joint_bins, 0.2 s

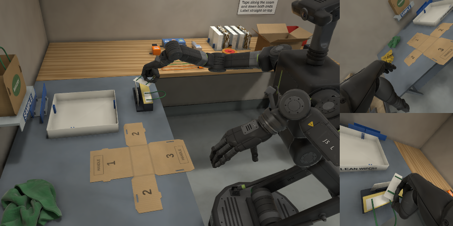R joints 66 38 -43 86 30 -91 61, 632 -310 123, 7 6 -100, 83 -56 2, 0, tips 18 39 106, 19 54 108, 7 45 63, -10 43 56, -22 42 51. L joints 54 84 -15 127 84 -91 39, 378 360 264, 0 0 -100, -100 0 0, 96, tips 15 12 123, 21 -106 124, 4 -106 125, -13 -107 122, -28 -104 102. Torso joints 242. Base. Camera 606 902 799, -6 -81 -58, -100 4 5

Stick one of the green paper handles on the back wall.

123 134 133 132 144 146 104 0 128 128 128 128 128 128 128 128 128 128 128 128 128 128 128 128 128 128 128 128 128 128 255 128 128 128 128 128 128 128 128 128 128 128 128 128 128 128 128 128 128 128
